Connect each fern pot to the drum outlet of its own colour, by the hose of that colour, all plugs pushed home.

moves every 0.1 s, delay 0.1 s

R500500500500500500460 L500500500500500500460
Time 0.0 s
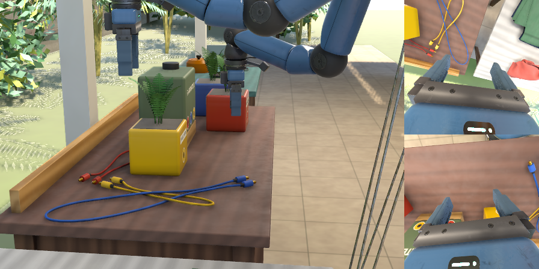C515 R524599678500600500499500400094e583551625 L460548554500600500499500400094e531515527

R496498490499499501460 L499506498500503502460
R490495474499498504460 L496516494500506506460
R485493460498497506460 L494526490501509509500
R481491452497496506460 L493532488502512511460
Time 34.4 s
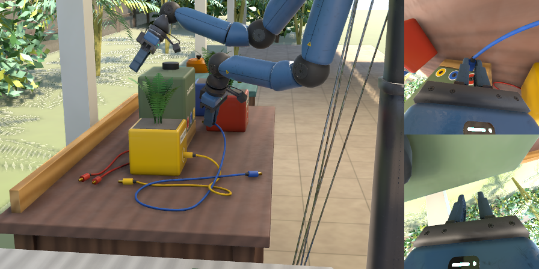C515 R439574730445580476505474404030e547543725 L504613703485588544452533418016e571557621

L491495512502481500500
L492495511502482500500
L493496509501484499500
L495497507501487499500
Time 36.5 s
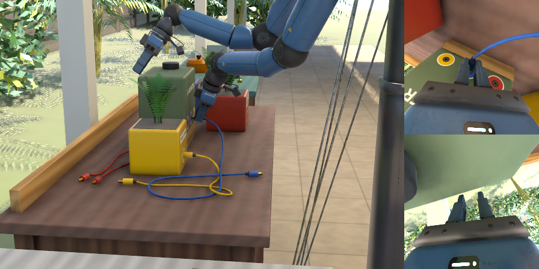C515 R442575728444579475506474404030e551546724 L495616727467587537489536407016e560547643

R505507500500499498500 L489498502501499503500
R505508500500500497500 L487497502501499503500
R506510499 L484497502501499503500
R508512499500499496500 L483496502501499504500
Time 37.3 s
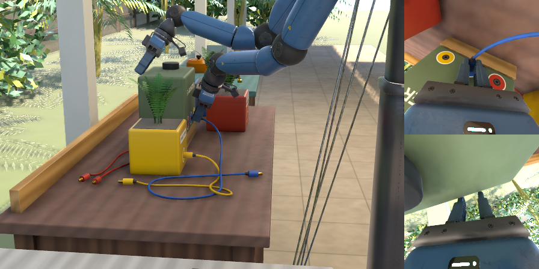C515 R444576728445580475506474404030e552546724 L493616728466586537488535407016e559546644

hold
hold
hold
R510517499500499494500 L481495503509498505500
R512518499 L480494503515498504500
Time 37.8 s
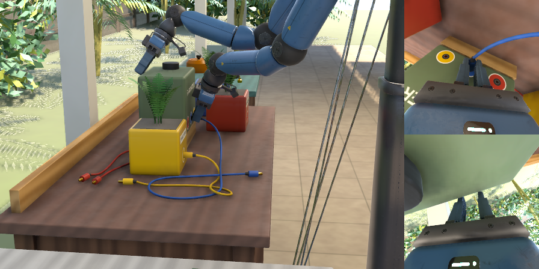C515 R444576728445580475506474404030e552546724 L492616728465586537489536407016e559546644

R512519499 L479494503516497504500
R512519498500499493500 L478493503511496506500
R513520499 L478493504500496507500
R513520499 L477493504490496508500
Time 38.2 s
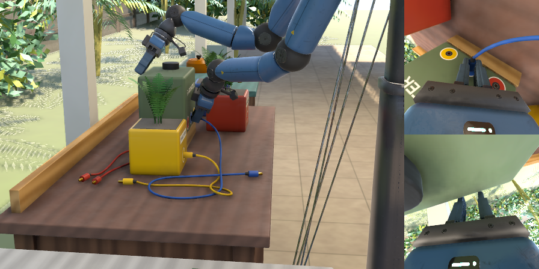C515 R444576728445580475505474404030e552546724 L492616728467578552489552415016e561549638

L477493504485496508500
L477494504487497508500
L478494504495497508500
L478494504503498507500
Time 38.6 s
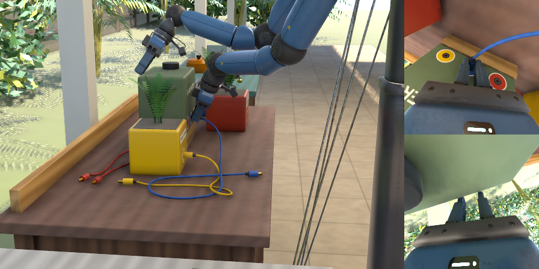C515 R444576728445580475505474404030e551546724 L492616728465587535489534407016e558545645

L478494504505498506500
hold
hold
R507510499500499496500 L484496503502498505500
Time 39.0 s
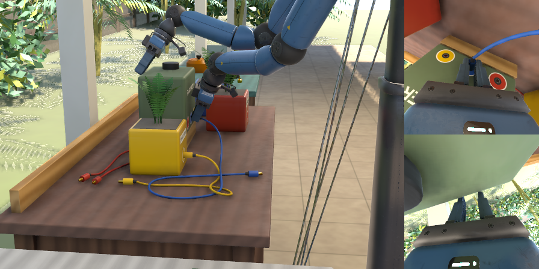C515 R444576728445580475505474404030e552546724 L492616728465586537489535407016e558546644

R500501500500500499500 L490497502501499503500
R495497501500500500500 L496499500500500501500
R491494501 L501500499500500500500
R492495501 L502501499
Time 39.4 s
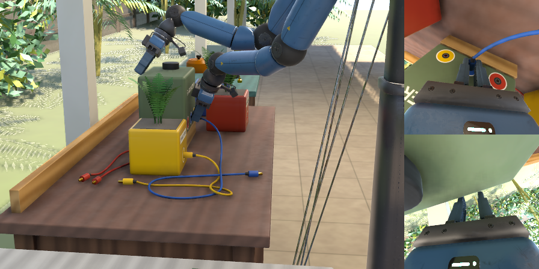C515 R443576728444579475505474404030e552546724 L492616728465586537489535407016e559546644

hold
L502501499499501500500
hold
hold
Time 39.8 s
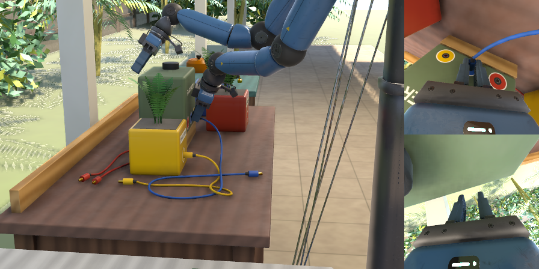C515 R441575728445580475505474404030e549545724 L492616728465586537488535407016e559546644

R500499500 L502501499500500499514
hold
hold
hold
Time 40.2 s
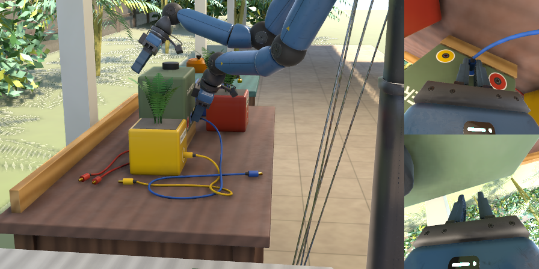C515 R441574728445580475505474404030e549545724 L492616728465586537489535407017e559546644

hold
hold
hold
hold
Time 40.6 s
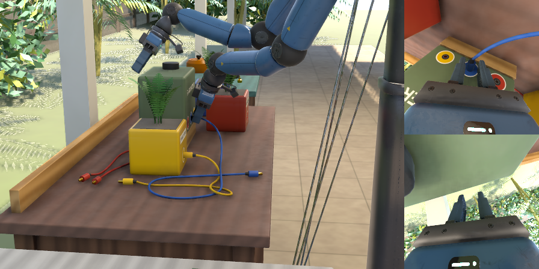C515 R441574728445580475505474404030e550545724 L493616727466586537488535407030e559546643

hold
L503487493500494499500
L507474485500489497500
L509465476501486496500
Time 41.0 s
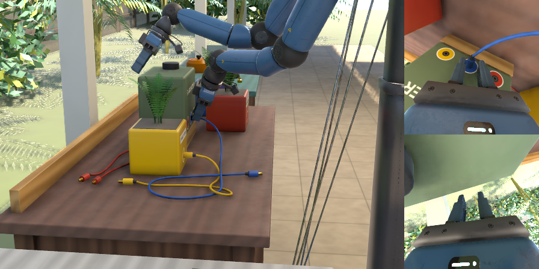C515 R441575728445580475505474404030e549545724 L493612725465587535495535407030e560547642

R502497499 L509459470501484495500
R510487498501495500500 L507456467501483495500
R520475495502489500500 L506455466501485496500
R531470486502486500500 L505456464501486497500
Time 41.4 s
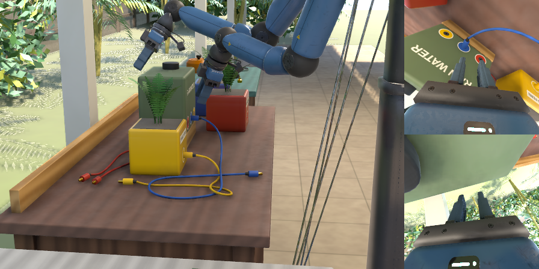C515 R444571728446580473510475404030e550545724 L497594713463589528519537409030e566553634

R538472476502486500500 L504456464502486497500
R541477469502486500500 L503457462502487497500
R542483465502486499500 L501459459501488497500
R542493461503486498500 L498463456501489498500
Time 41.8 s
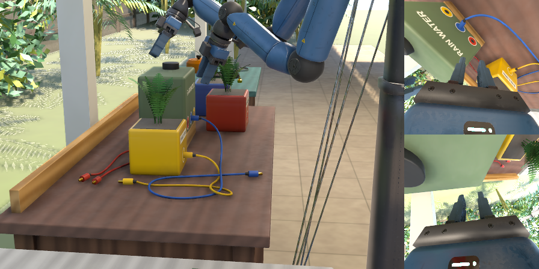C515 R460559717452581465530478407030e556549722 L498575696462589524538538416030e569555628

R541502459503486496500 L495468454500490499500
R539511458503487494500 L492473451500490500500
R537518459503487494500 L489477449499491501500
R535525460504487493500 L486483447498493502500
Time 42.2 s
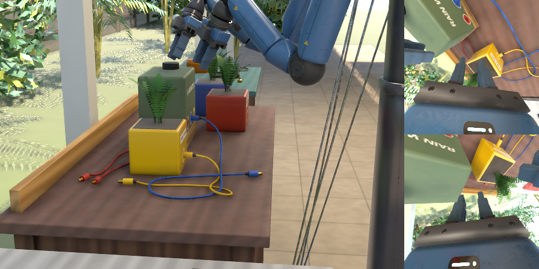C515 R478561700464585461547480414030e565554716 L496562676460589519550539423030e568556623

R534528461505487492500 L483488445498494502500
R532530462505488492500 L481492445498494502500
R530532463505488492500 L480496445497495503500
R530533464505488492500 L479500445496496504500
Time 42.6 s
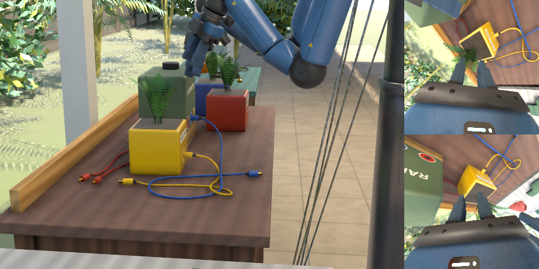C515 R492574683481591463560481422030e573557711 L489557652456589513556539427030e568557617

R529532464505488492500 L478503446496497504500
R529532465505488491500 L477505447496497504500
R529532465505488490500 L477507448496496503500
R529533465506488490500 L475510449496495502500
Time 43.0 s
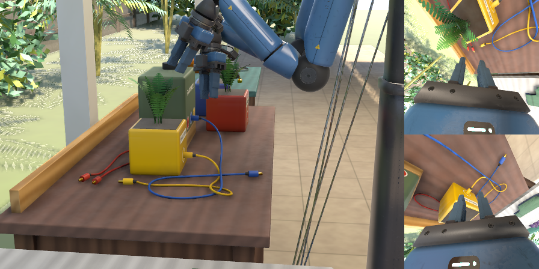C515 R505588668500595469571478433030e578558707 L479558629450587506557538427030e569558610

R528533466506487490500 L474512450496495502500
R528533467506487490500 L473515451496493500500
R528532467506487490500 L471519454497491498500
R528533467507487490500 L470525459498489496500
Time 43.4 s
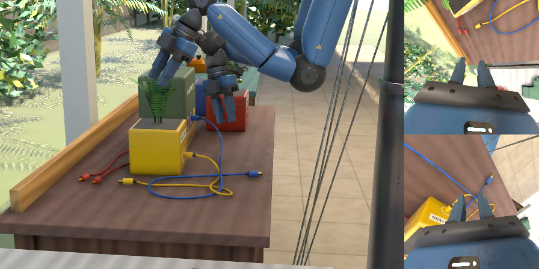C515 R518603653520596481579473445030e577557702 L468564607450587497564535431030e565557606

R527533467507487491500 L470531465498486494500
R526531469507487492500 L472534475500484492500
R523528472507488492500 L474534485502484491500
R518522479505490494500 L476534491503484490500
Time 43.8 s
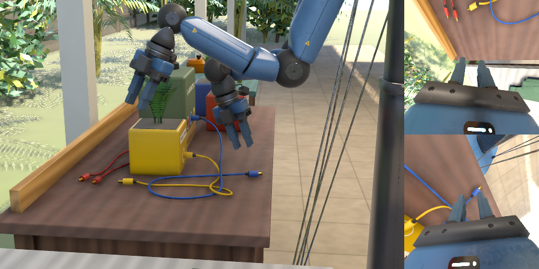C515 R530618639535594497585467458030e572554692 L456578594461591488580527446030e555554604

R512515486502490496500 L477535494504483490500
R507507493493476497500 L478534496505483491500
R502501498483460498500 L479533498505484492500
R500500501479452498500 L480532499505485493500
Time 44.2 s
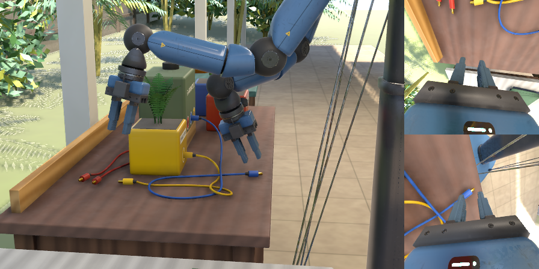C515 R535623633540592505591461487030e568550683 L446593591478597486594517469030e540546603

R500500501479451498500 L482529500506485494500
R500500500479451497500 L486523500505488495500
R500500500478450497500 L490516500503492497500
R500499500478450498500 L495507501502496499500
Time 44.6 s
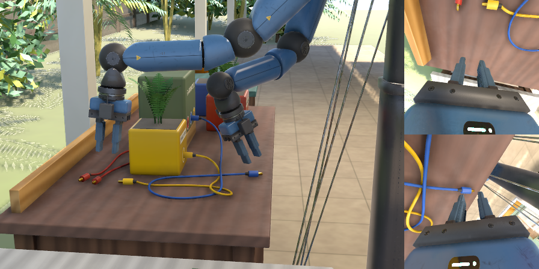C515 R535623633540591505570466563030e568550683 L439605590490599490599509489030e525535601

R501499500478450498500
R501500500479451498500 L501499501
R501500500480454498500
R500499500488471498500
